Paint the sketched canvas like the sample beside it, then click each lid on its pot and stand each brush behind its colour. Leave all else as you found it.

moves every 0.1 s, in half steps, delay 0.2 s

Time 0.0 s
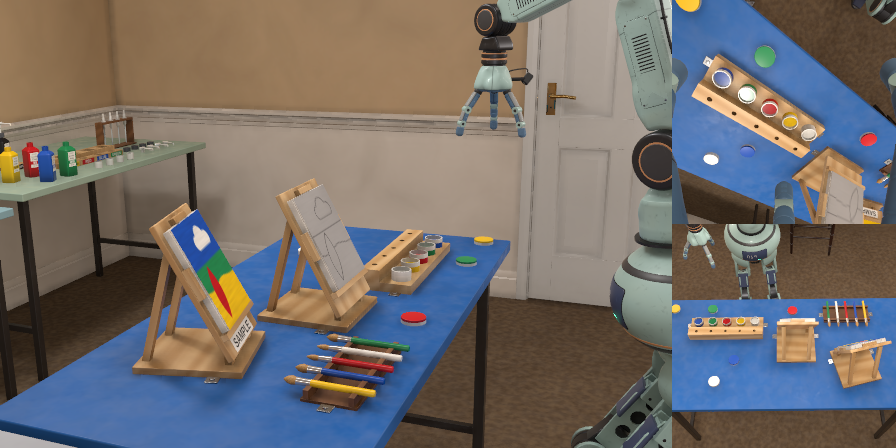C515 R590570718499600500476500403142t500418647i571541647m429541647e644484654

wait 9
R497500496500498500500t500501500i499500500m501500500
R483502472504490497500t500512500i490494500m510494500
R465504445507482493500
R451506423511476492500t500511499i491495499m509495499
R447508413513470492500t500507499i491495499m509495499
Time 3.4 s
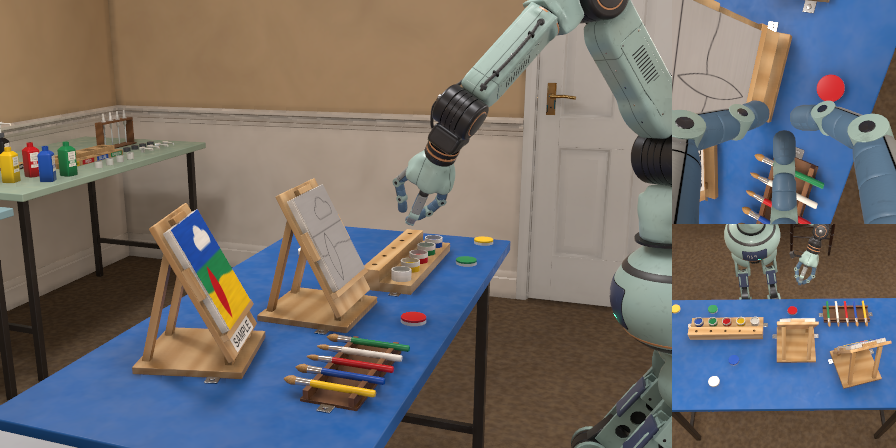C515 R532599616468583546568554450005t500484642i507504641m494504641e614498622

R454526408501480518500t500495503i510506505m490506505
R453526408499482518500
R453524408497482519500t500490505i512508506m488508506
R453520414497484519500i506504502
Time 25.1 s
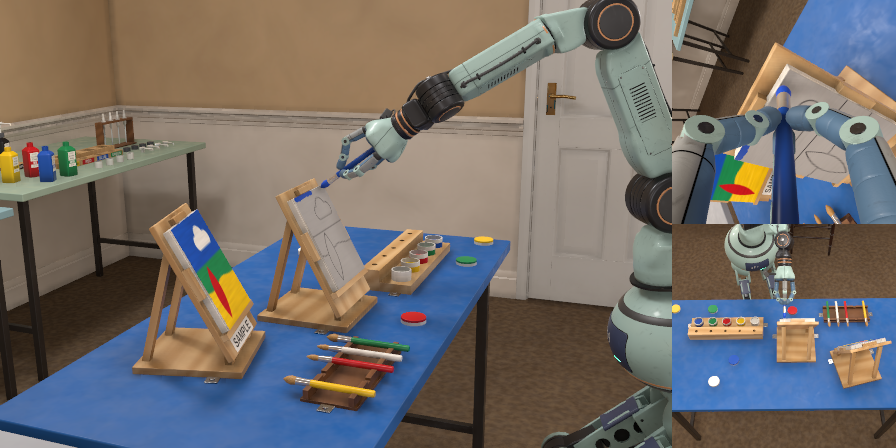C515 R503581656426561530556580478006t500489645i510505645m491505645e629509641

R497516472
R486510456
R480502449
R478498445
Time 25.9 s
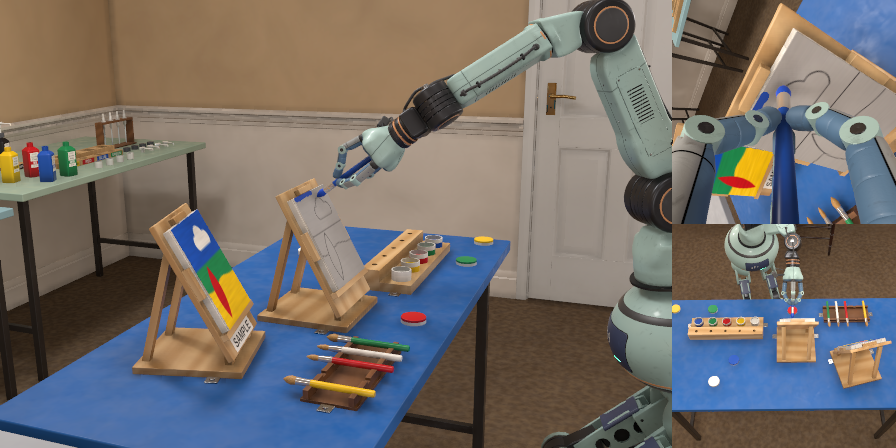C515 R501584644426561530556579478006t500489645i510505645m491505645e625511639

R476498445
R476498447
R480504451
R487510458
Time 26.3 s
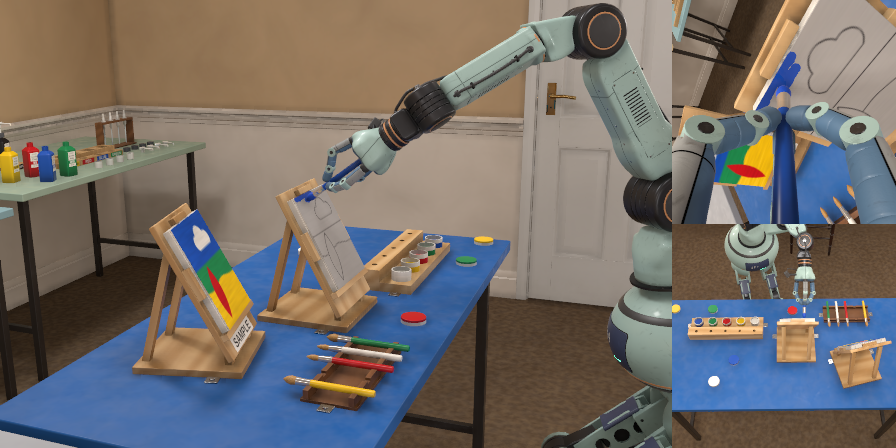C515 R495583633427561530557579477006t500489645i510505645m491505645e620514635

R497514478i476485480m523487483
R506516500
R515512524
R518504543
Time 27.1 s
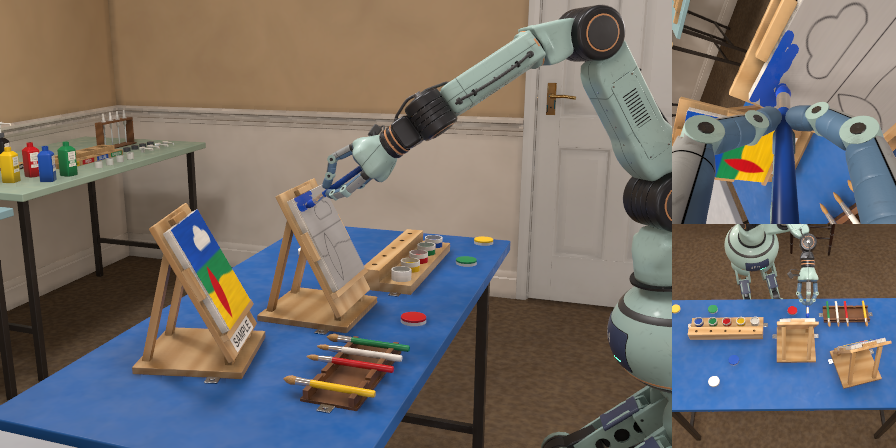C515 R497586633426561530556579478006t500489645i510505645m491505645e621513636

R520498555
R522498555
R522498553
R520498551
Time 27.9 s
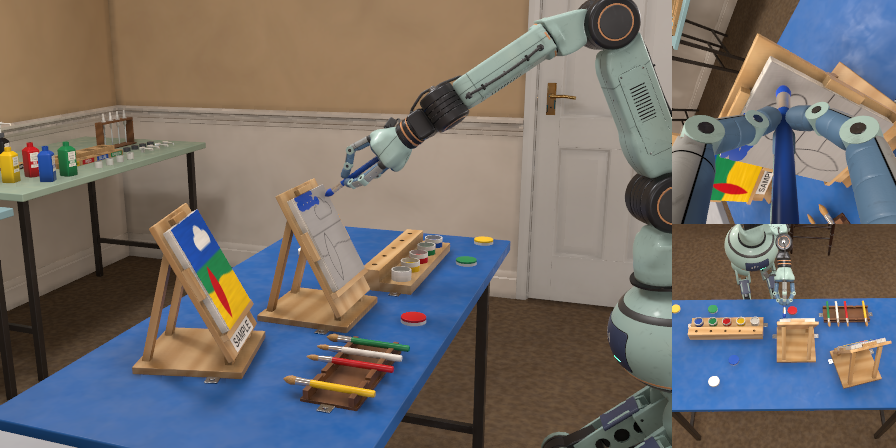C515 R506586655426561530556580478006t500489645i510505645m491505645e629509641

hold
hold
R502512496
R504520488
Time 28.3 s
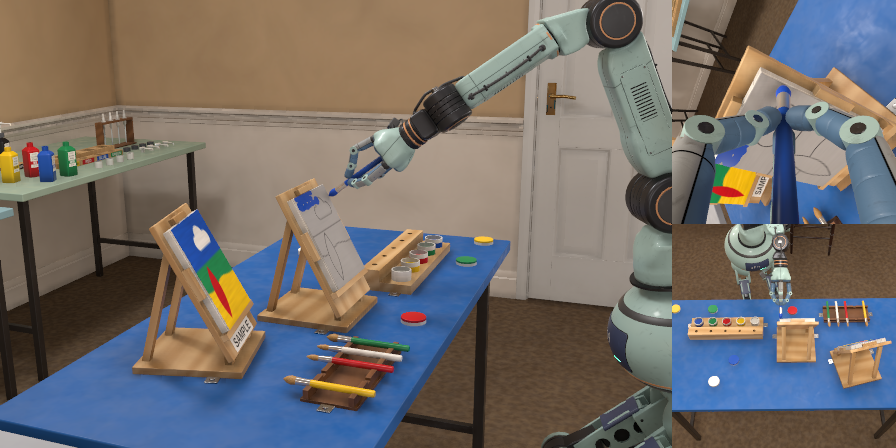C515 R507586657426561530556580478006t500489645i510505645m491505645e630509642

R497514472
R487504458
R478498453
R476498447
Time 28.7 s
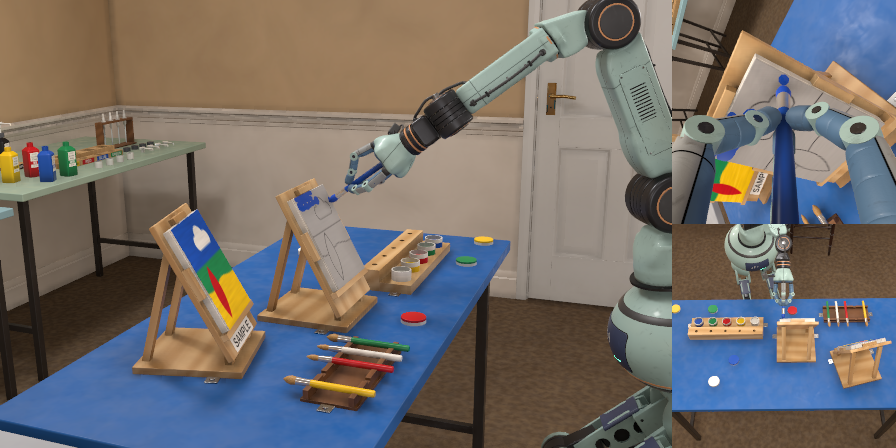C515 R507589653426561530556580478006t500489645i510505645m491505645e629509641

R478500447
R478500447
R476500447
R476498447
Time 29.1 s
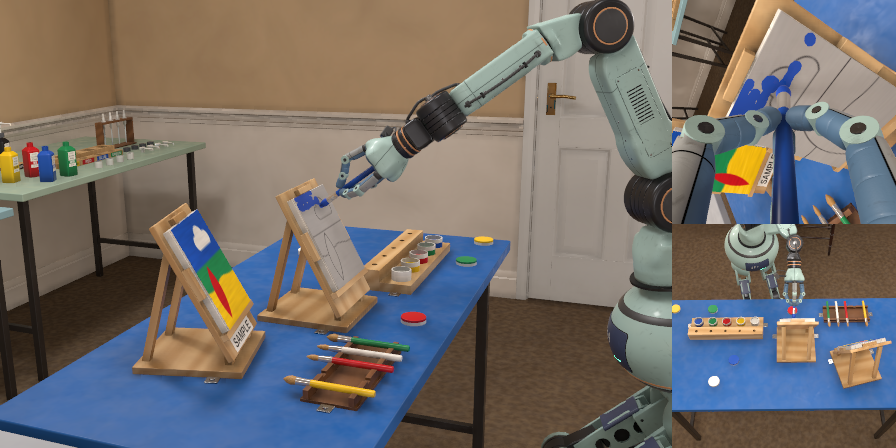C515 R502589642426561530556579478006t500489645i510505645m491505645e625511638

R476500447
R476500447
R478500453
R485500461
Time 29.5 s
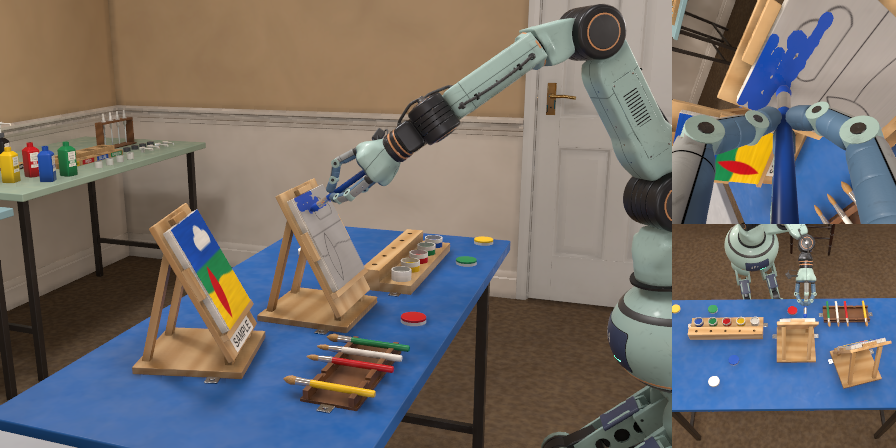C515 R497588630427561530557579477006t500489645i510505645m491505645e619514635

R505496478498500500500
R528492501500502498500
R547500534500506492500
R552516564500510486500
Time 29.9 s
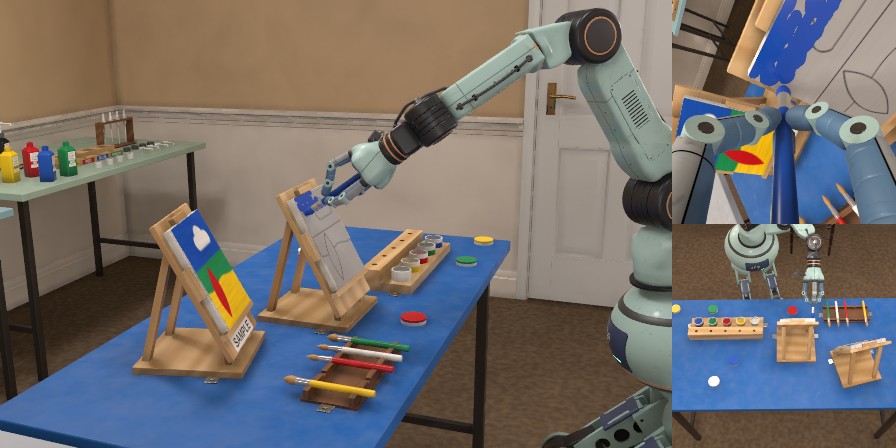C515 R496588624427561530557579477006t500489645i510505645m491505645e617515632

R553524582497512484500
R553524586497514484500
R555524590497516484500
R553524590497518484500
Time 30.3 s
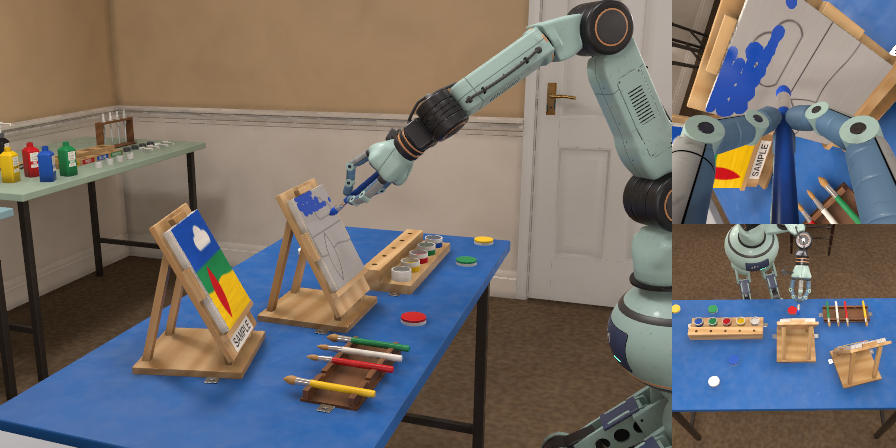C515 R509592640437569535563572471006t500489645i510505645m491505645e625511637

R553526590498518486500
R553526590496518486500
R551522590496520486500
R549522592496522486500
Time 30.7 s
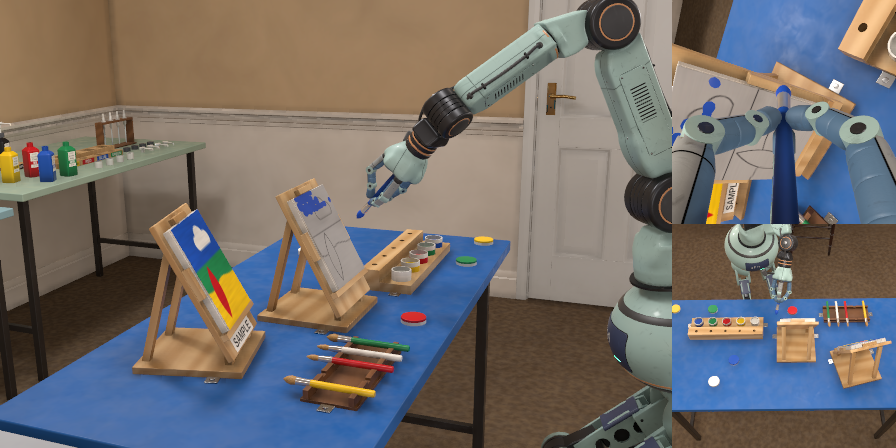C515 R521598660449576540565565461006t500489645i510505645m491505645e630509641

R549526592494522488500
R547526590492522488500
R549524590492524490500
R547526592492524490500
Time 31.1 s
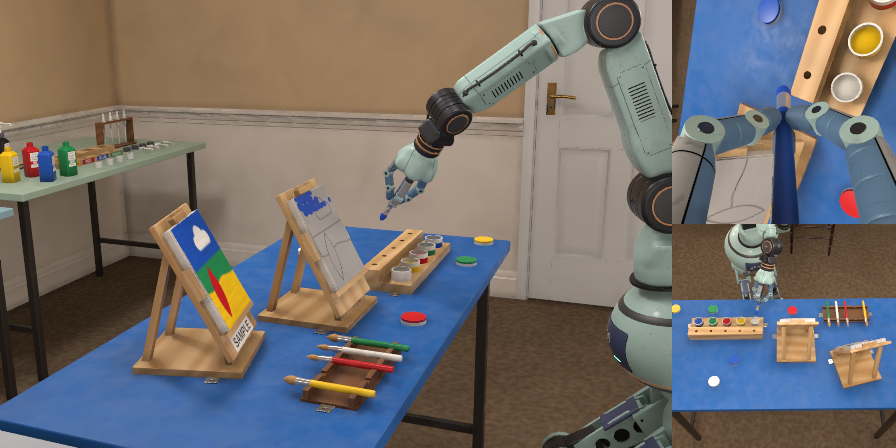C515 R533603680463582543564556447006t500489645i510505645m491505645e631509644

R547528592492524490500
R545528592490524492500
R545528594490524494500
R543528595490524496500
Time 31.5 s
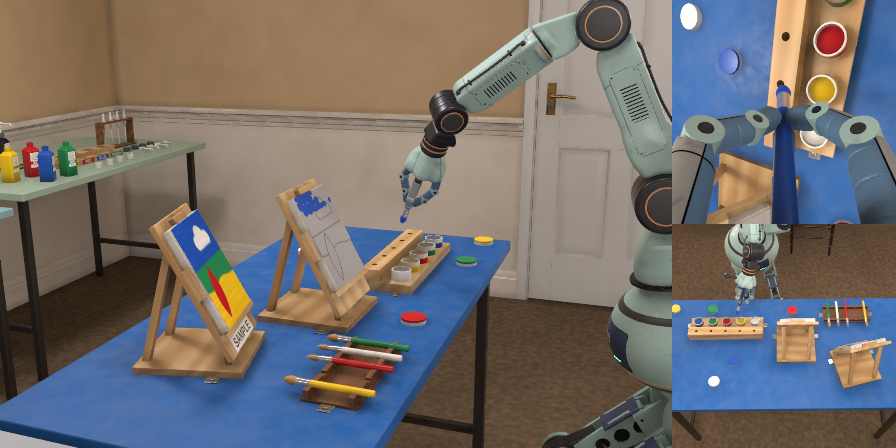C515 R542609697474587542557549434006t500489645i510505645m491505645e629509647

R543528597488524498500
R541528595488524500500
R541528595488524502500
R543528595490524504500
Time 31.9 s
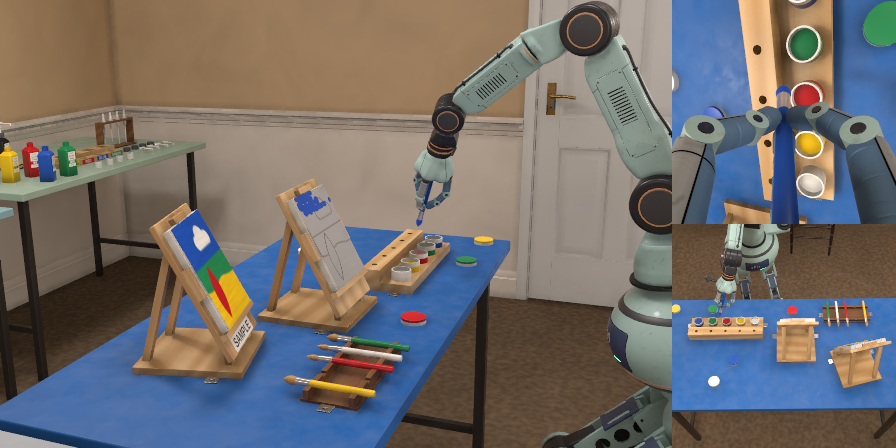C515 R552615718483591538545541421006t500489645i510505645m491505645e625512654

R543528591490520504500
R539530581492518504500
R524542555496512504500
R507548528
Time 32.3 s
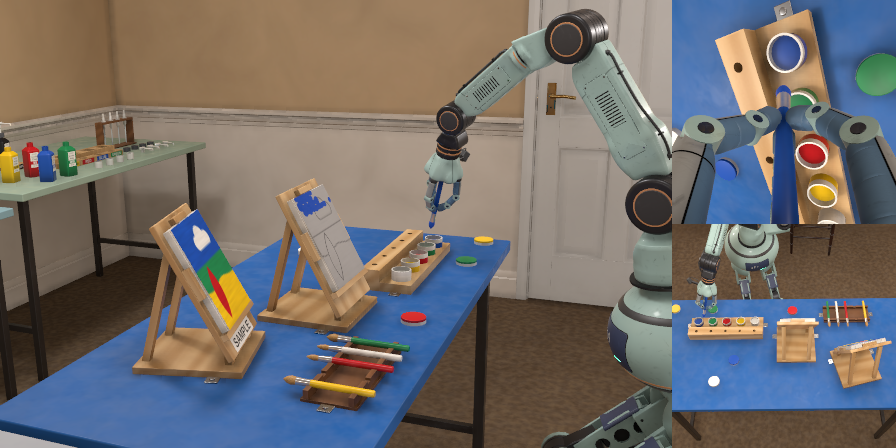C515 R561621738486594532531535411006t500489645i510505645m491505645e622516664

R500540512500502500500
R498528506
R498514502
R498504500
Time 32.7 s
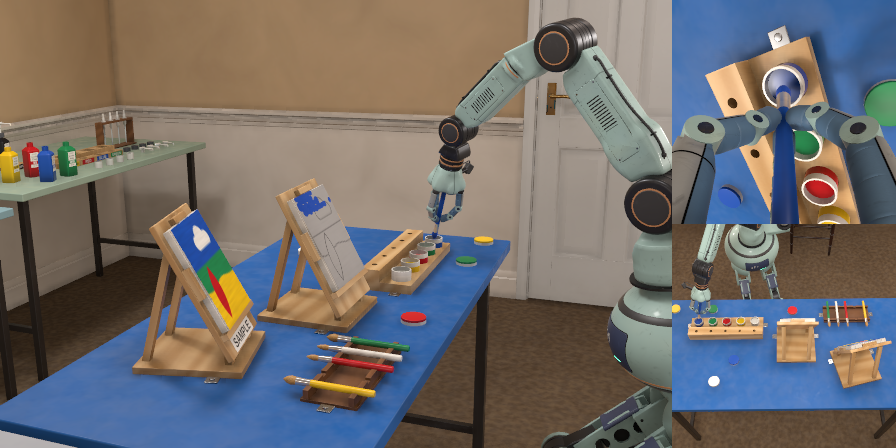C515 R563630744486594531526534410006t500489645i510505645m491505645e619520671

hold
R500502500
R500498498
R502476494
R501452484502498500500
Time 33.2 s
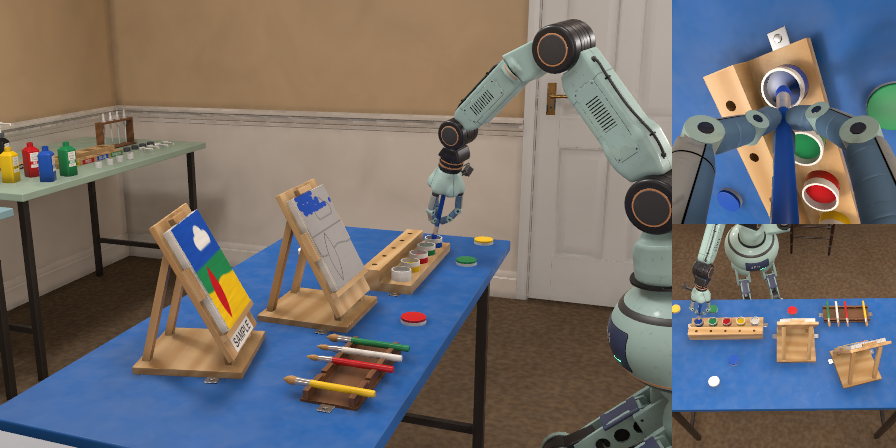C515 R563631744486594532526534410006t500489645i510505645m491505645e618521672

R493452458504492496500
R480464429506486494500
R467470413508482494500
R463470403510478494500
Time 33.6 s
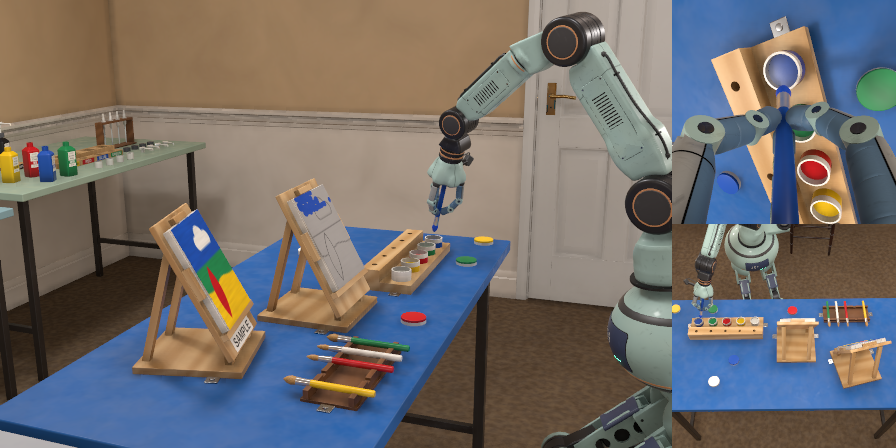C515 R562623738486593533530535412006t500489645i510505645m491505645e621517667

R459468405512478496500t501519488m522486483
R453466406512476500500
R451466410512476502500
R449466410512476504500
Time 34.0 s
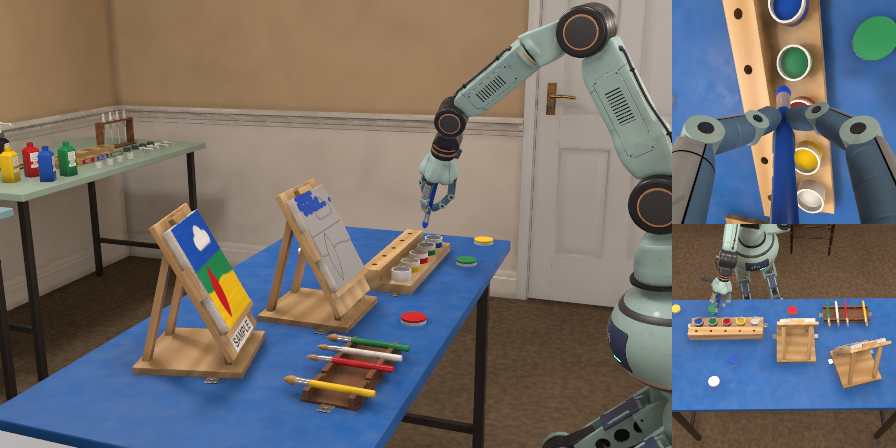C515 R553616718484591539545541421006t500489645i510505645m491505645e625513656

R449466410510476506500
R447466414510478508500
R445466414510478510500
R445468414508478510500
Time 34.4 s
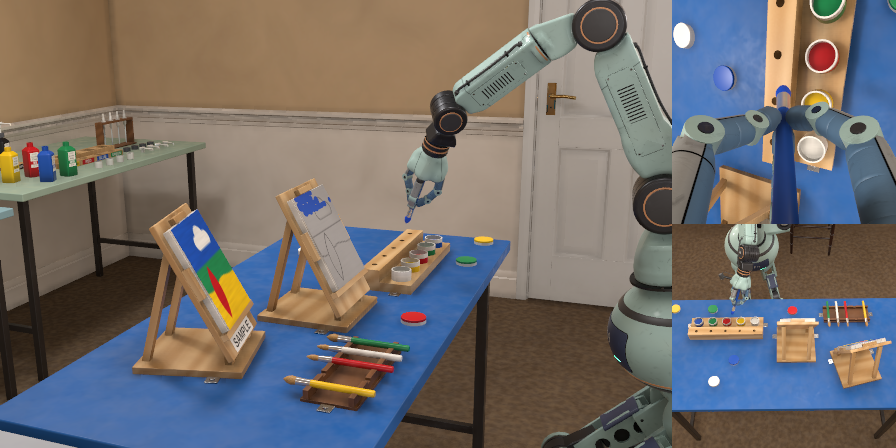C515 R542608698474586543557550434006t500489645i510505645m491505645e628510648

R445468412508478510500
R447470412508478512500
R447472412506478512500
R447472412504478512500
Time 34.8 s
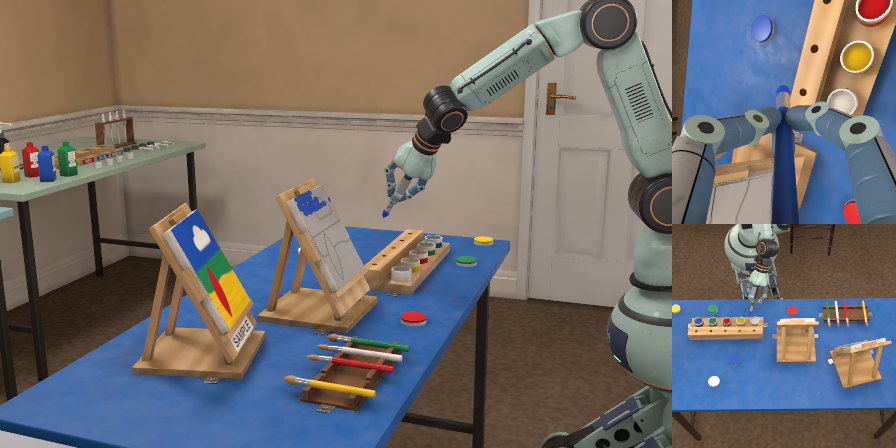C515 R530601679461581544562558448006t500489645i510505645m491505645e630509644

R449472410504480514500
R449474408504482514500
R451476408504482514500
R451478408504480514500
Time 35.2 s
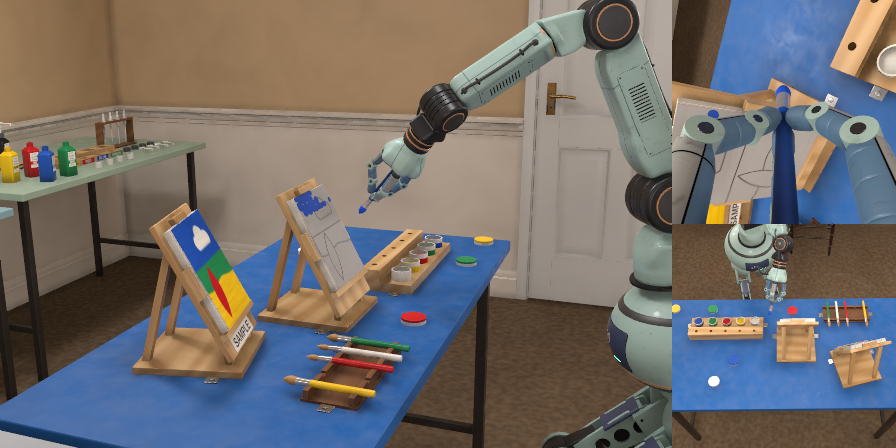C515 R518595660448575541563566460006t500489645i510505645m491505645e629509641

R451478408502482514500
R453478406502482514500
R455484408502484514500
R457486413500486514500t501517489i474490481m525490482
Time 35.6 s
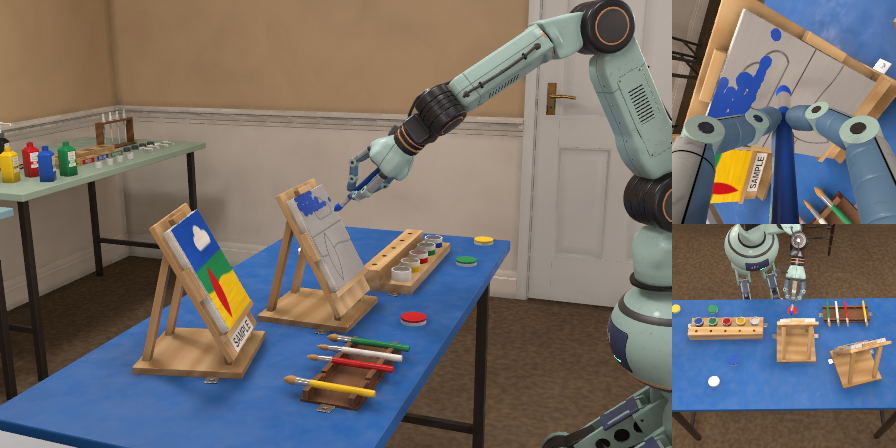C515 R506589637434567535561574472005t500491644i511501644m489503645e623512636

R462494439500490510500t500513492i478492485m521489484
R467502469500492506500
R474508493t500496505i500505505m498501504
R482508505i500504504m499501504
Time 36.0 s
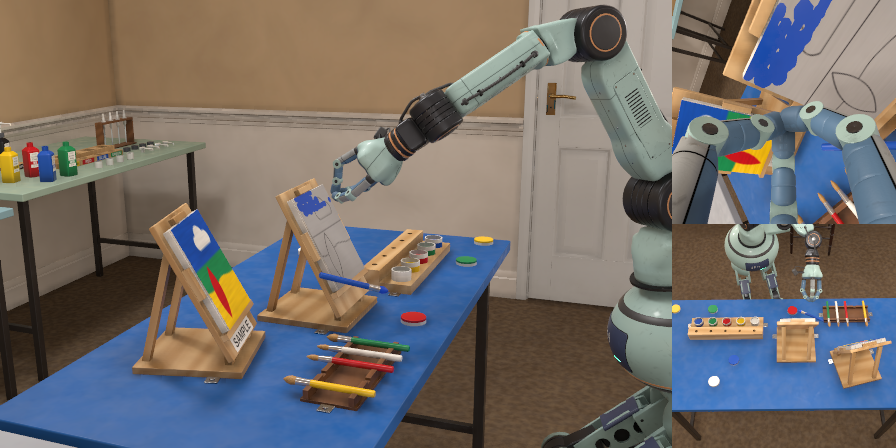C515 R498587624428562531557578477000t500495642i508500642m494503643e619514632

R490504504500500502500t500498504i498503503m500501503
Rt500503501i495499500m505499500
Rt500505500i495498500m505498500
Rt500506497i493496496m508496496
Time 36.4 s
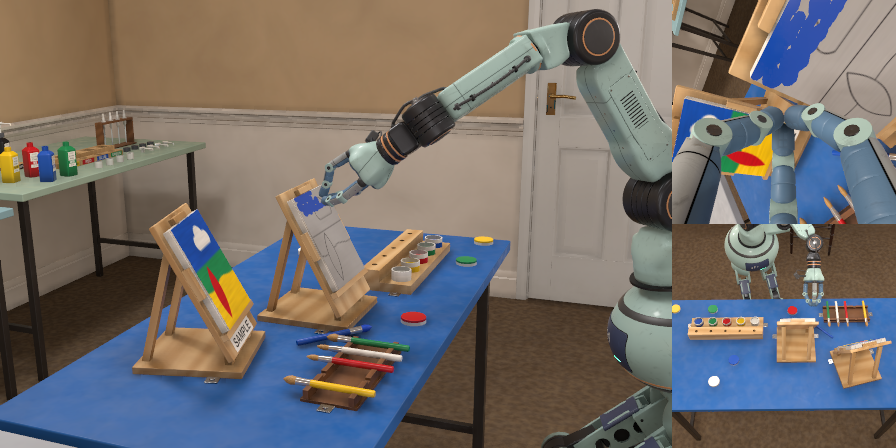C515 R494588624427561530557579477002t500491647i508504647m492504647e616516632

Rt500505497i493496496m507496496
R500500500t500506497m507495496
hold
Rt500501500i498499499m502498499
Rt500482505i516509505m484509505
Rt500453507i537521507m465520507
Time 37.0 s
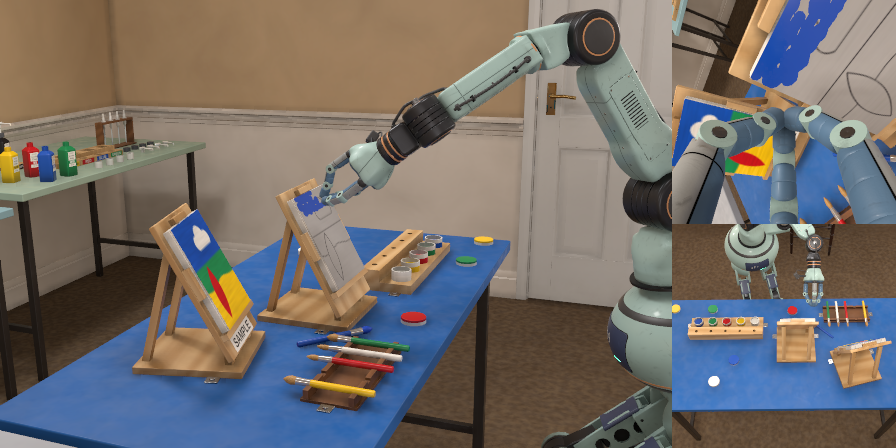C515 R495588624427561530557579477000t500493647i507504647m494504648e616516632

Rt500437502i552530503m449530503
Rt500446495i549529496m450529495
Rt500469493i532519493
Rt500484494i518511493m480511493
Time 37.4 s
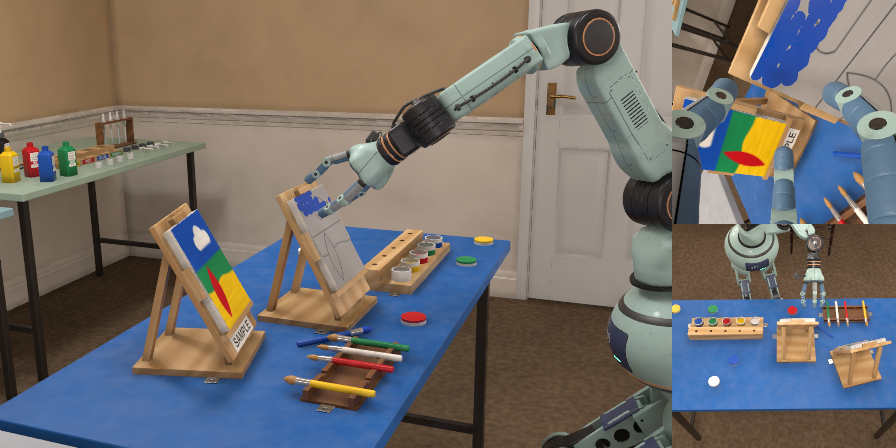C515 R495588624427561530557579477092t500441654i545526654m456525655e616516632

Rt500492497
Ri504502498
hold
Rt500501500i499499500m501500500
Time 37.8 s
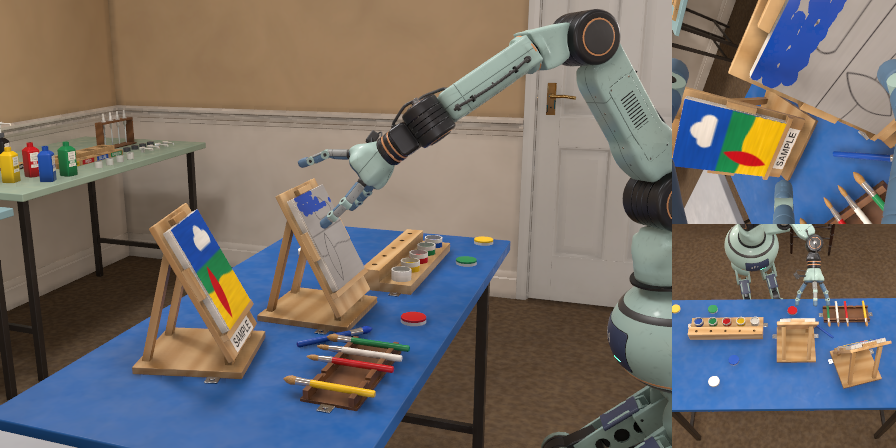C515 R495588624427561530557579477142t500418647i570541647m430540647e616516632

R504506498494506500500t500514500i490494500m510494500
R508516492488514498500i490494500
R510526488482520499500t500511500i490494500m509495500
R512530486476524499500t500507500i491495500m509495500
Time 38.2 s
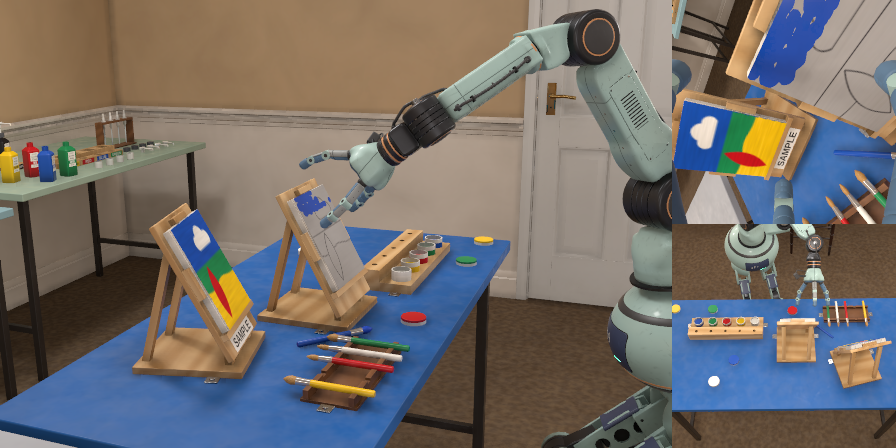C515 R495589624428562530556579473134t500425647i565537647m435537647e616516632

R512532486474528499500t500505500i490495500m509495500
R512532486476528499500t500505500i490495500m509495500
R510532486476528499500t500506500i491495500m509495500
R508530488476530499500t500507500i490494500m509495500
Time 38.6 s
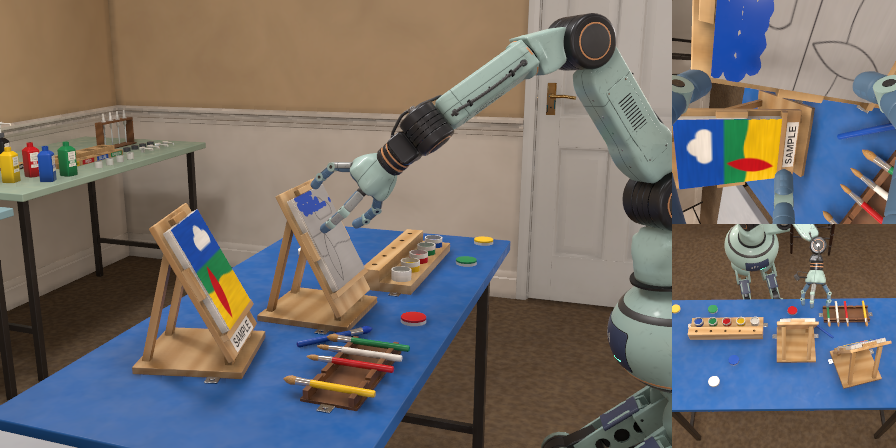C515 R498596620434568532549571450110t500435647i553531647m446531647e613518630

R506530488478530499500t500508500i490494500m509495500
R504528488478530501500t500508500i490494498m509495500
R504528488478532501500t500508500i490494493m510495496
R502528488478532499500t500508500i490494489m510494492
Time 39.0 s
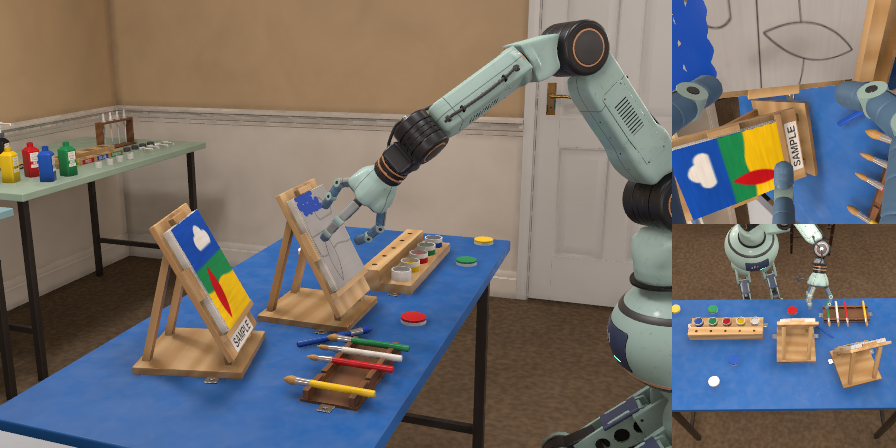C515 R500603617442574534534559427085t500445647i540524647m457525647e609521627

R500528490480532499500t500508500i490494488m510494488
R500528490480532501500t500511494i490494492m510494489
R500528490480532501500t500512491i495497496m510494493
R500526490482532501500t500512489m504498497
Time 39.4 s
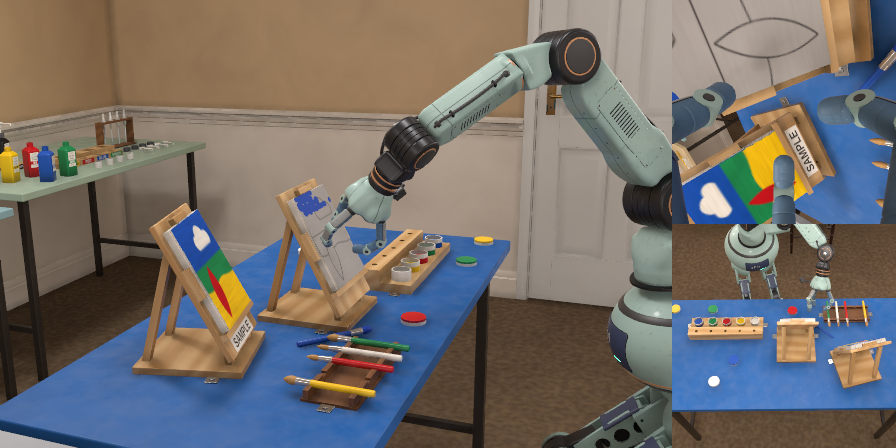C515 R500610615451580535514546412057t500455646i527516634m471517636e604525624

R498524490482532501500t500512491i497498500m502499499
R496524488482532501500t500509494m502499499
R496526490482534501500t500506498i499500500m501500500
R496524490482534503500t500498503i494497497m507496497
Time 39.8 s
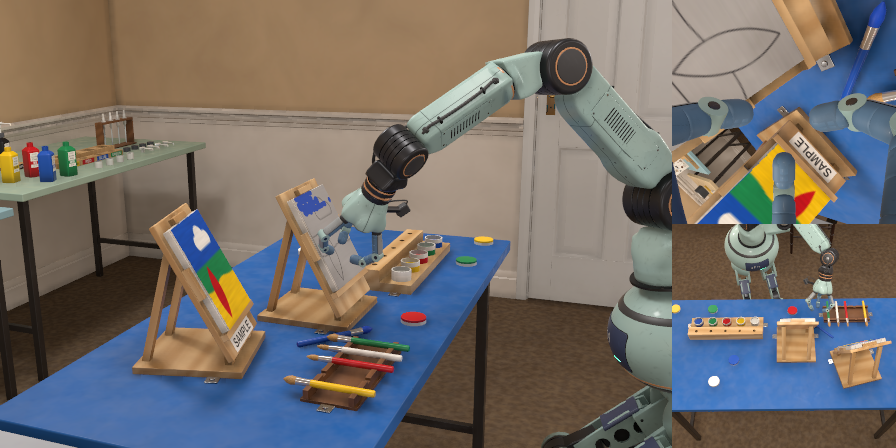C515 R500615613458584534494535407042t500469634i524514633m475514633e601529623

R496524490482532503500t500495502i500500499m502499500
R494524490482534501500t500499498
R494524488482534501500t500507496i500499500m501500500
R494524488484534501500t500505498i501500501m499501501
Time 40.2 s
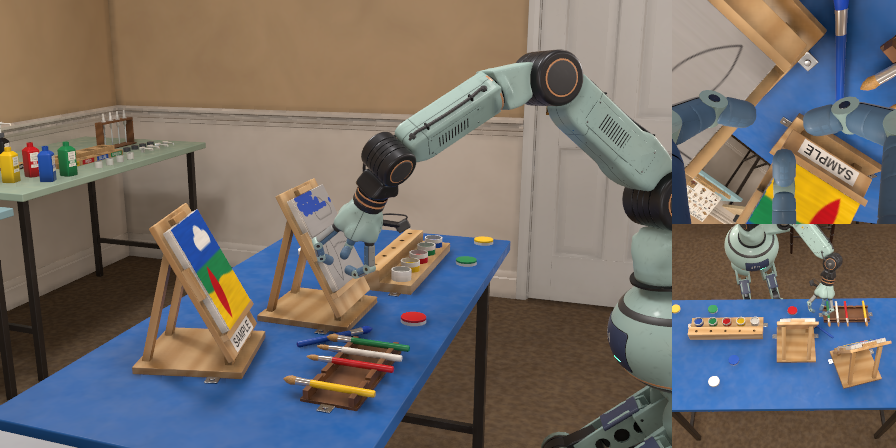C515 R499621610467589532467521408038t500469635i521513632m479512632e595535621

R494522490484534501500t500503500
R492524490484534501500
R492524488484534501500m499500500
R492522488484534501500
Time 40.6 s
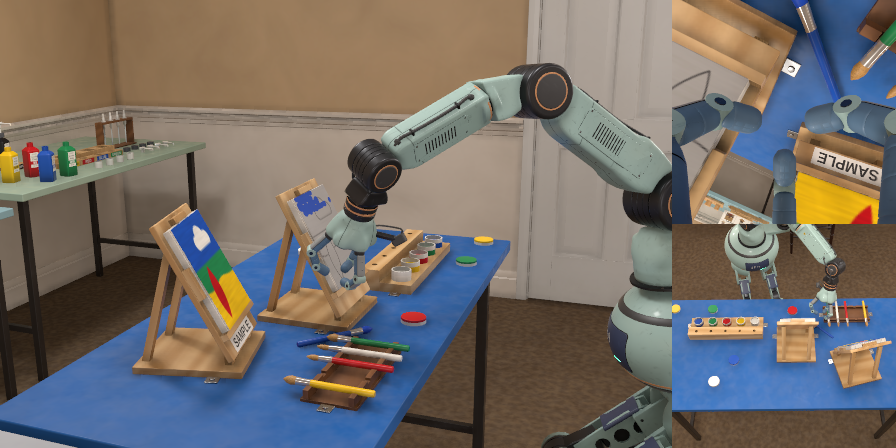C515 R498625608473592529447511416035t500474633i522512632m478513633e592539620

R492522490484534501500
R492520492484534501500
R492520490486534498500
R492520490486534498500
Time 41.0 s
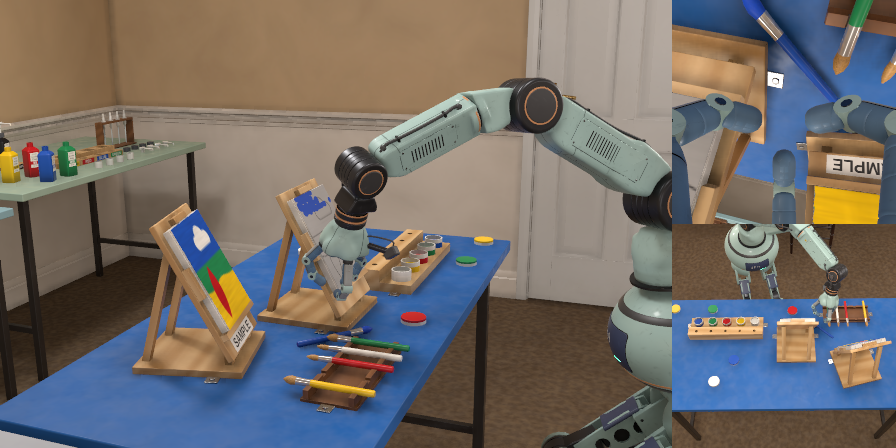C515 R496630606480595524427502432035t500474633i522512633m478513633e588546619

R492520490486534498500
R492520492484536499500
R494520492484536499500
R494518492486534498500
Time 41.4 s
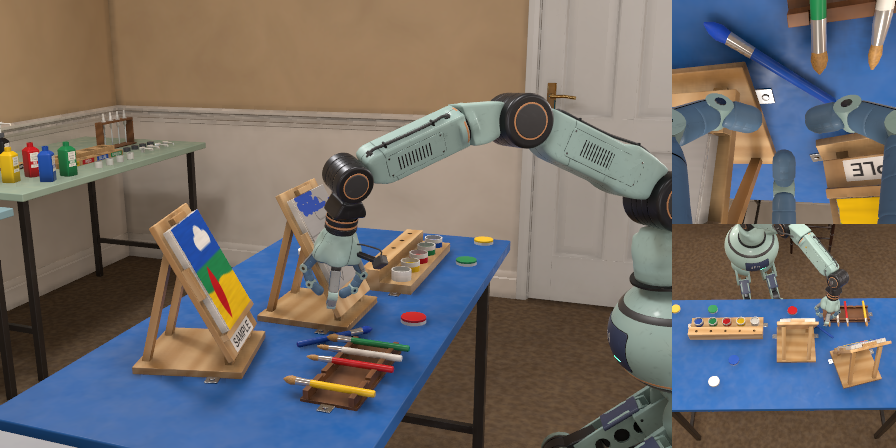C515 R495635603487598518412497453035t500474633i522512633m478513633e583552619

R496518492486534496500
R496518494486534494500
R496516496486534494500
R498516496488534494500
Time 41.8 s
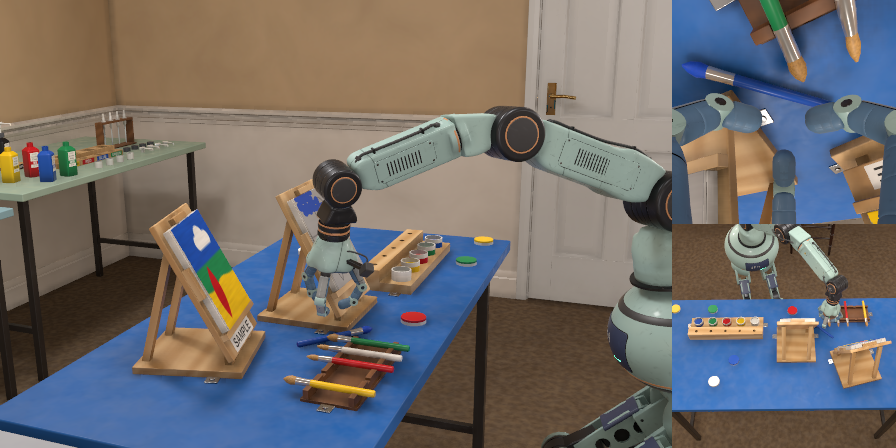C515 R494639601494599509402496482035t500474633i522512633m478513633e579560620

R500514498488532494500
R502512498490526494500
R502506500494516496500
hold
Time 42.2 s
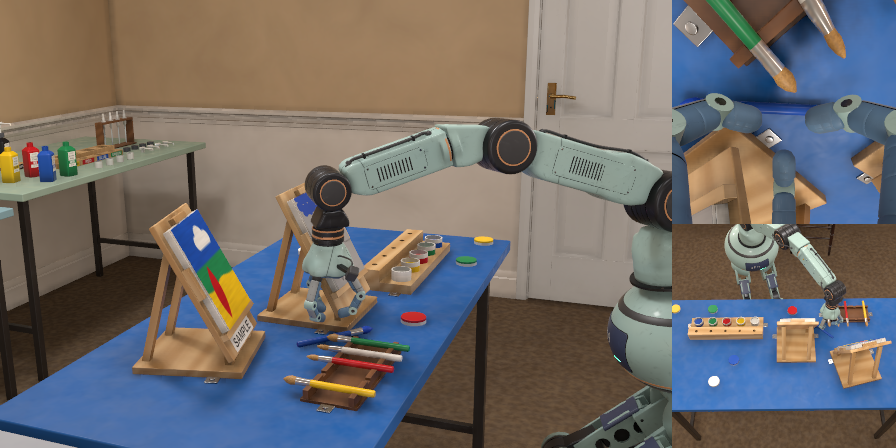C515 R494642600499600502400499503035t500474633i522512633m478513633e577565621

hold
R498504502
R498520506
R496536510
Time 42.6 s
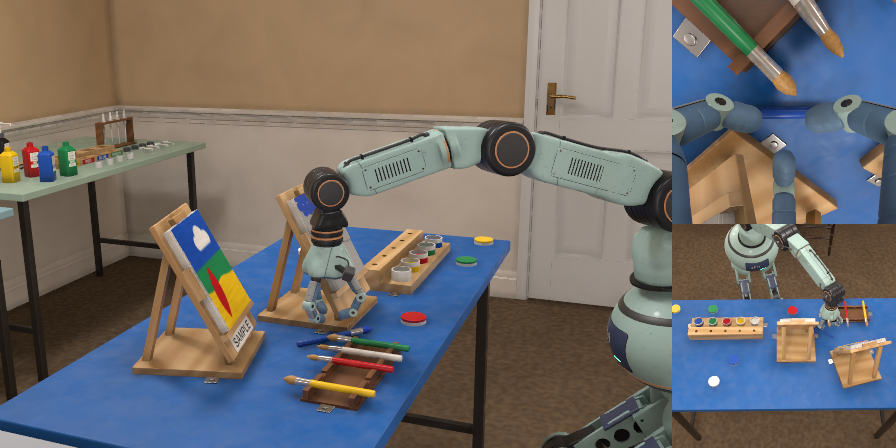C515 R494642600500600500400500508035t500474633i522512633m478513633e577566622

R496544512
R496542510
R498534506
R498528504
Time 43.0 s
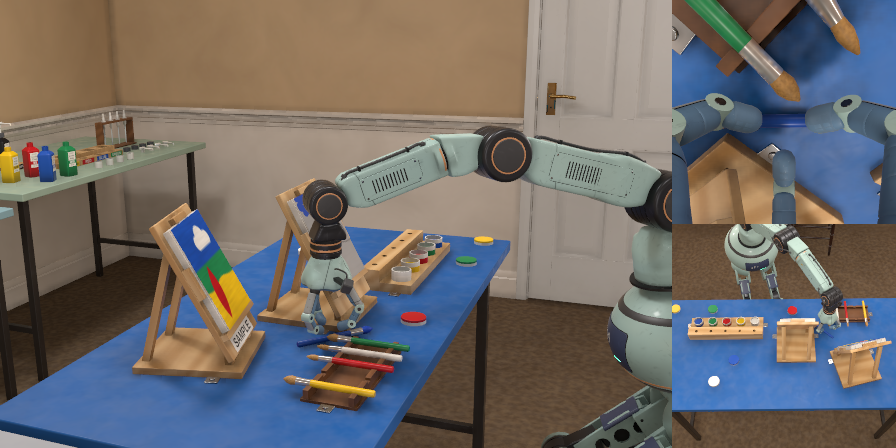C515 R493651603500600500400500508035t500474633i522512633m478513633e575570623

R498524502
R500522502
R500514502
hold
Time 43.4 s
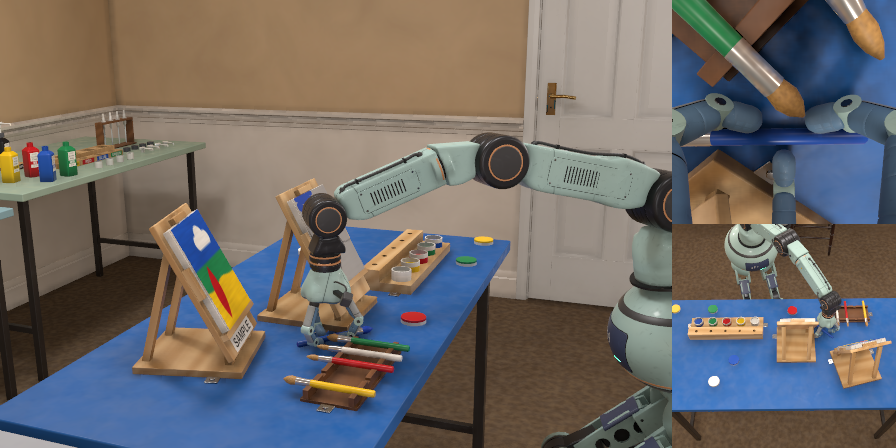C515 R493656603500600500400500508035t500474633i522512633m478513633e575572623

Rt500505500i496498500m504498500
R500506500
hold
Rt500503501i496498501m504498501
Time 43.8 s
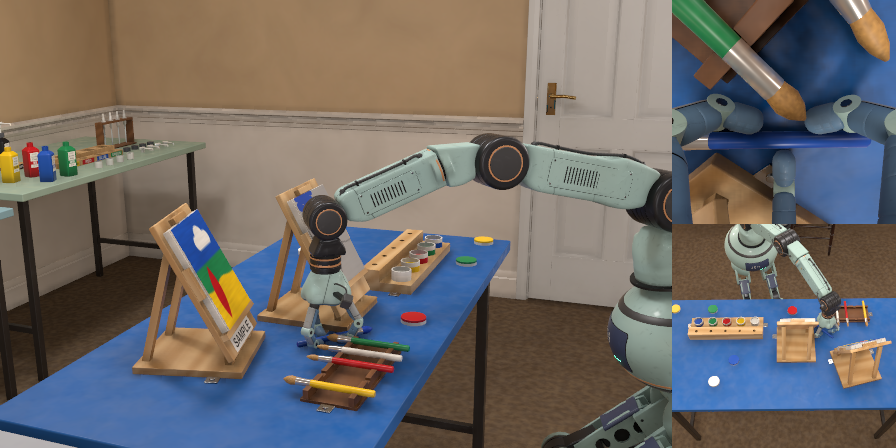C515 R493657603500600500400500508032t500477632i521512632m479512632e575572623

Rm504498501
Rt500503501i496498501m504498501
Rt500503500i496498500m504497500
Rt500504500i496498500m504497500
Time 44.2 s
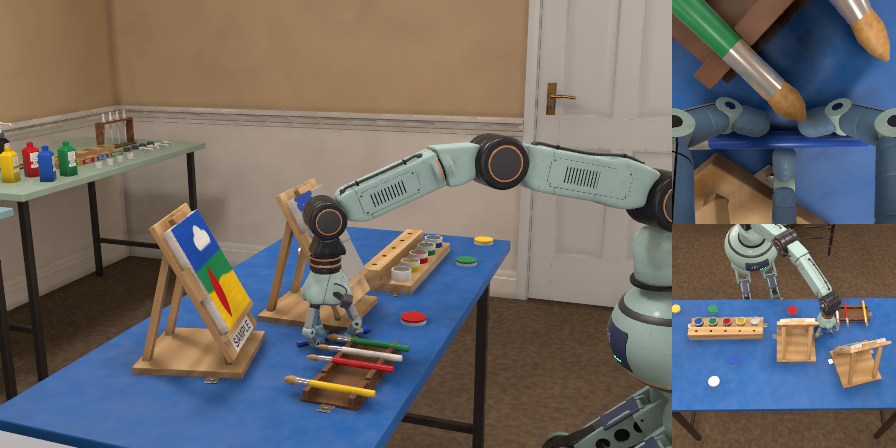C515 R493656603500600500400500508023t500480633i517510632m484510632e575572623

Rt500504500i498499500m500499500
Rt500504500i501501500m499500500
Rt500499500i499500500m501500500
Rt500500499i497498498m504498498
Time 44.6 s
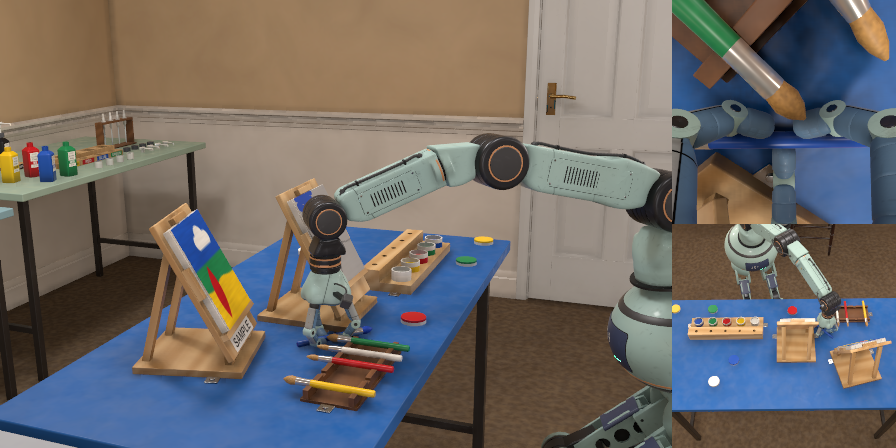C515 R493656603500600500400500508017t500484633i514508632m485508633e575572623

Rt500502498i494497497m507496496
Rt500504498i492496496m508495496
Ri494498497
hold
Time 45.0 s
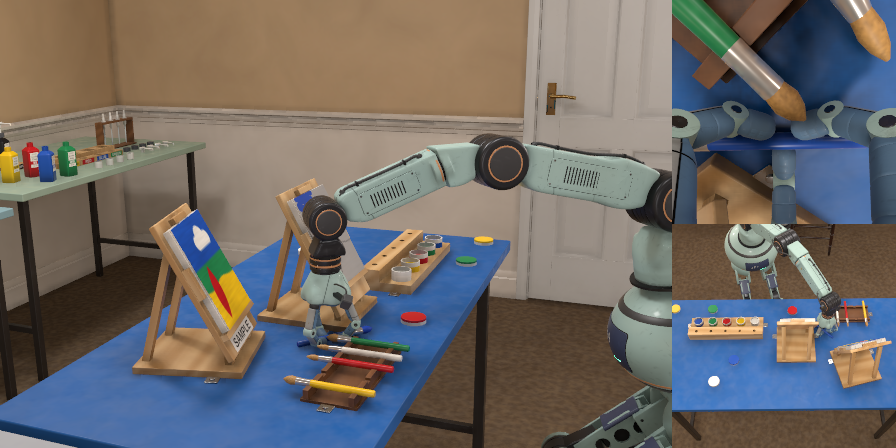C515 R493657603500600500400500508014t500485631i512506631m486508631e575573623

hold
R500494500
R500486500i496501499
R500476500m508495495
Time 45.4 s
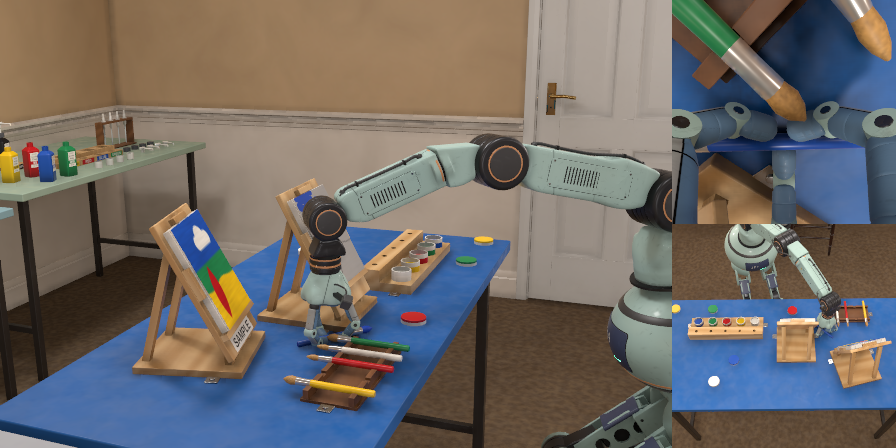C515 R493656603500600500400500508013t500486631i511505630m486508632e575572623

R500470500
R500462496i495501498
R502456492
R506452486i495502498
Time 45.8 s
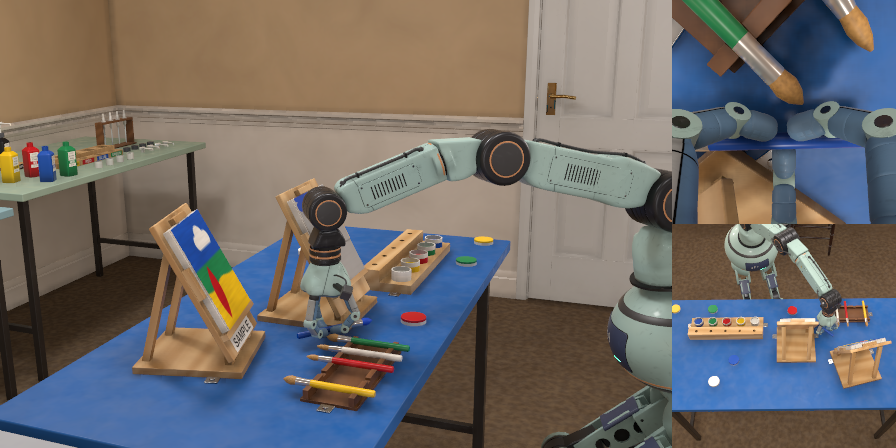C515 R493651603500600500400500508013t500486631i512505631m486508632e575570623

R505458482
R504474488m507495495
hold
R500500500
